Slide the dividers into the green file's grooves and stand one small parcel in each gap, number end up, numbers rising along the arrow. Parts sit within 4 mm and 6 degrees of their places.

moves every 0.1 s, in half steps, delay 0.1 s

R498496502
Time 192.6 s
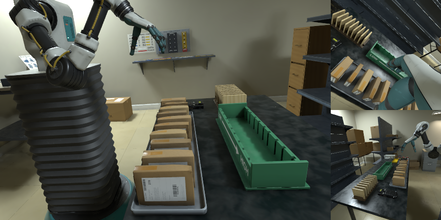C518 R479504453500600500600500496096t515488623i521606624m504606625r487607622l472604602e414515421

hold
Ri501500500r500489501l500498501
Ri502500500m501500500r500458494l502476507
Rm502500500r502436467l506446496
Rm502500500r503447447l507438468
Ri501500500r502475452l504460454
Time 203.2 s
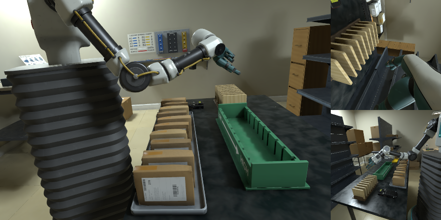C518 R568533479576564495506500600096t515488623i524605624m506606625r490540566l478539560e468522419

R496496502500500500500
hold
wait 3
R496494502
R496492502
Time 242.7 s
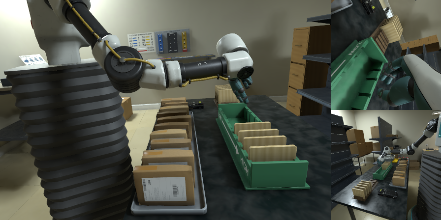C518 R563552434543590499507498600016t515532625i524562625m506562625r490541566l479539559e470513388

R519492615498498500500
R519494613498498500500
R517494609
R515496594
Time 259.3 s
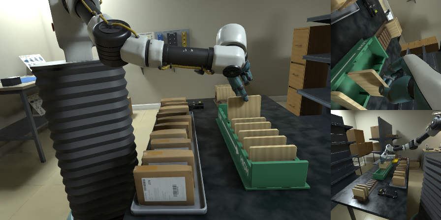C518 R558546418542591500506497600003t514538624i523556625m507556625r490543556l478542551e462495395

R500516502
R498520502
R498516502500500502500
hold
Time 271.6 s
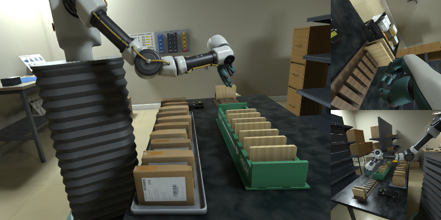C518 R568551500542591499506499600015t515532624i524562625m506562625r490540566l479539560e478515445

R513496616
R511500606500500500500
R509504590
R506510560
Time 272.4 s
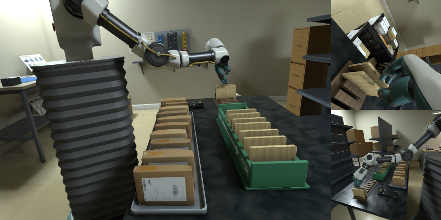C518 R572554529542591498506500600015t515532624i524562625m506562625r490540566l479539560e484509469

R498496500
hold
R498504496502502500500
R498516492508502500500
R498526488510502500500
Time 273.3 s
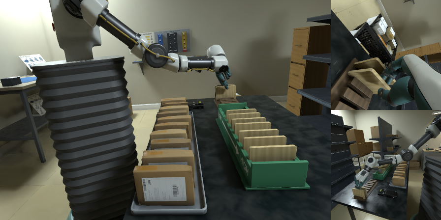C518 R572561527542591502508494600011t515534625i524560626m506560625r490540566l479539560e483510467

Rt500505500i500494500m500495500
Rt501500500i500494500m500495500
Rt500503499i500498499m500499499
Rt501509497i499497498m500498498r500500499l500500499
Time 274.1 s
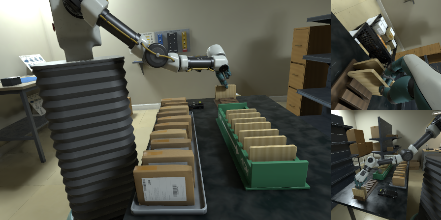C518 R572559527542591502508494600003t515538624i524556625m507557625r490540563l479539557e483509468

R493434470t502513495l501501498
R490438444r500500497l501501498
R486448422r500500497l500500498
R481462401498500500500
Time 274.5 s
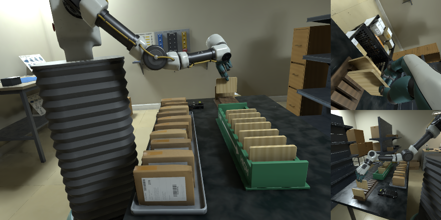C518 R571548519542591502508494600003t515538624i524556625m506556625r490540560l479540555e482512462

R481468393r500501497l500500498
R479472389
R481474389498498500500
R479476389r499501499l500501498
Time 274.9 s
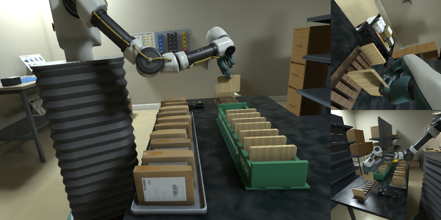C518 R568542497543590501507495600003t515538624i524556625m506556625r491541557l479540553e479514445

R479476389
R479480389498500500500
R481482387r500502499
R481484387
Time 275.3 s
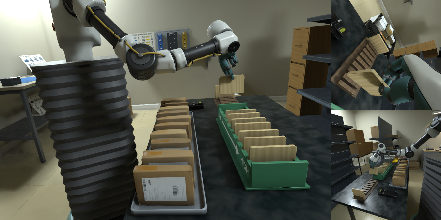C518 R564538474543590500507496600003t515538624i524556625m506556625r490542556l478541551e475511426

R479486387498500500500
R479494393
R481504401
R486522422
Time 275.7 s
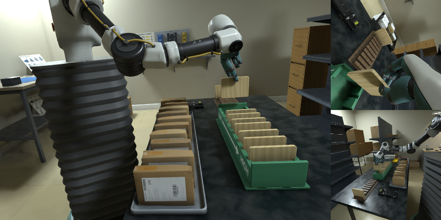C518 R561537452543590500507497600003t515538624i524556625m506556625r490543556l478541551e469504408

R490538446
R493544472
R496536490498500500500
R498520500
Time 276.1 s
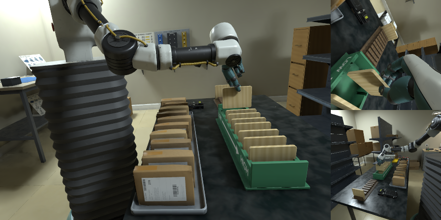C518 R559544441543590500507497600003t515538624i524556625m506556625r490543556l478541551e465501402

hold
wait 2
R500500502
R502506502
R502516502
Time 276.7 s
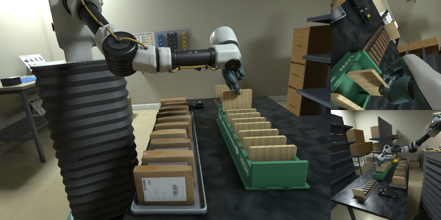C518 R559547441543590499506498600003t515538624i524556625m506556625r490543556l478541551e465503403

R500520502500498500500
R498514502
hold
hold
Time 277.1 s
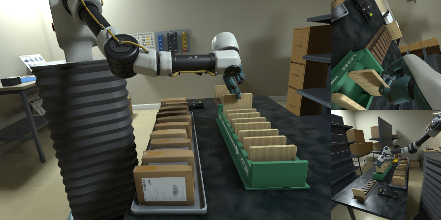C518 R560551441543590500506497600003t515538624i524556625m506556625r490543556l478541551e465504405

hold
R498508502
R498520502
R498534502
R498540500
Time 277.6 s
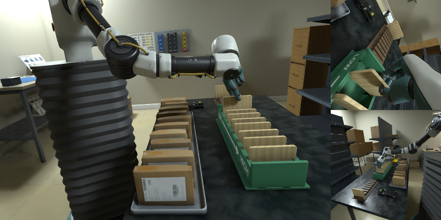C518 R560553441543590500506497600003t515538624i524556625m506556625r490543556l478541551e465505406

R498536502
R498524502t501510497i498494498m500495498
R498512502t500503499i499498499m500498499
R498504502t500499500i500501500m500501500
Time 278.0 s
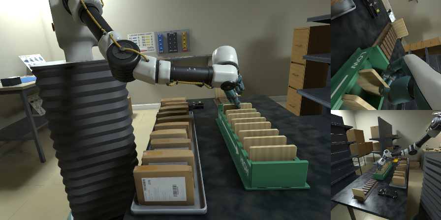C518 R560561441543590500506497600003t515538624i524556625m506556625r490543556l478541551e465508409

Rt500497500i501503500m500503500
R498496500t500496500i501505500m500505500
R498484500
R498470504i500503500r500499502l500499501
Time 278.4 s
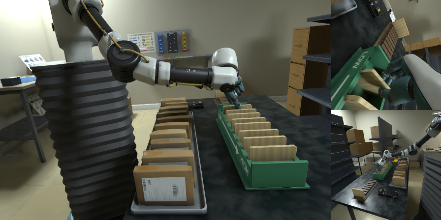C518 R560561441543590500506497600009t515535624i525559625m506559625r490543556l478541551e465508409

R501464522i499501500r500496503l500498505
R505466546t500499500r500499505
R510472576r500499503
R511478598r500501505
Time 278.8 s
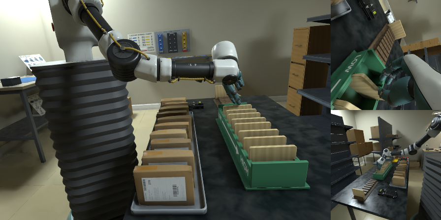C518 R560556445543590500506497600014t515533624i524562625m506562625r490540559l478539554e466508409

R515484608500502500500r500499505l501500502
R515486612
R515488612498500500500r500500502
R515488612r500500501l500500502
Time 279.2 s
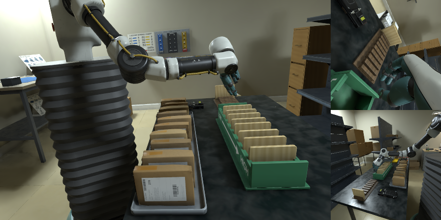C518 R563553466543590499506498600015t515532624i524562625m506562625r490540565l479539557e470513421

R513490612r500500501
R513492612500502500500l500500502
R513492612
R515492614
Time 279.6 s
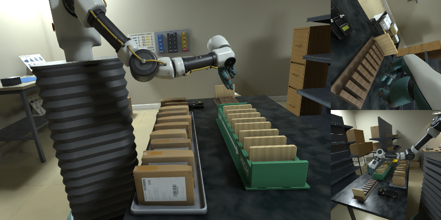C518 R566552489542591498507499600015t515532624i524562625m506562625r490540566l478539559e475516438

R513492612498500500500
R513494612
R513494612
R513498610
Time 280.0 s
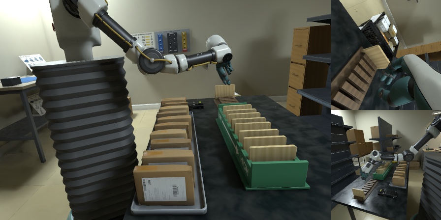C518 R569551512542591497507500600015t515532624i524562625m506562625r490540566l479539559e480514456

R511500598
R508504582
R504510554
R501512528
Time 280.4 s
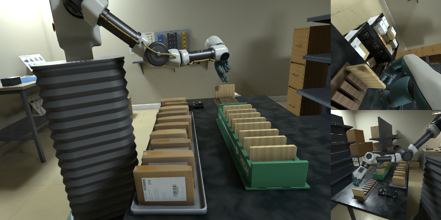C518 R572552532542591497507500600015t515532624i524562625m506562625r490540566l479539559e485507471

R500510510
R498500504
hold
hold
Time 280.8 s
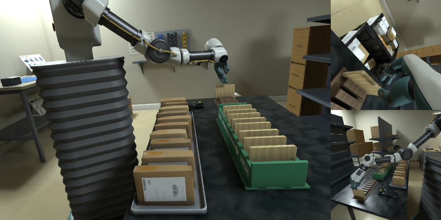C518 R573554536542591497507500600015t515532624i524562625m506562625r490540566l479539559e486505474

hold
R498510500
R498524500
R496530502
R496524502t500504500i500496500m500496500
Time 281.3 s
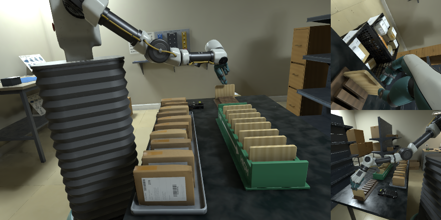C518 R573557535542591497507500600015t515532624i524562625m506562625r490540566l479539559e486505474

R496514500
R498504500t500504500i500496500m500496500
Rt500504500i500495500m500495500
Rt500504500
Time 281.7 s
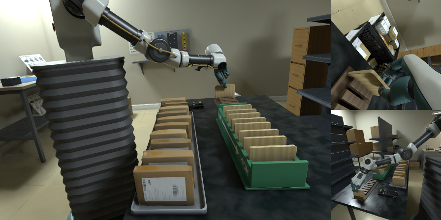C518 R572561536542591497507500600008t515536624i524558625m506558625r490540566l479539559e486505474

Rt500499500m501500500
Rt501505498i499499499m500499499
Rt501511496i499497498m500496498r500500497l500500497
Rt502516495i498495498m499494497l501500497
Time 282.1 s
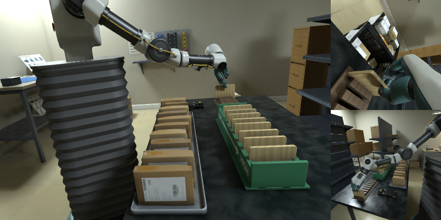C518 R573561536542591497507499600006t515535625i524556626m507556625r490540566l479539559e486505474

R496494502t502514496i499494498r500500497
R496482502i499493498m499493497r500500497l501501498
R496464500r500500497l501501498
R496444488l500500498
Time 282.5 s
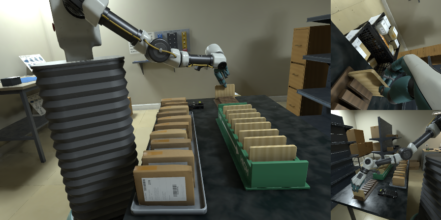C518 R572560536542591497507500600004t515538624i524556625m506556625r490540563l479539556e486505474

R493434470t501513495r500500497l500500498
R490438444
R484450422r500501497l500501498
R483460403
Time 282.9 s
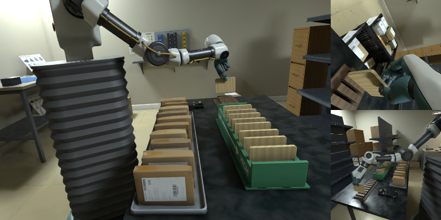C518 R572549530543590497507500600003t515538624i524556625m506556625r490540559l479540554e484509469

R481466393
R481472391r499501498l500501498
R481474391
R481476391
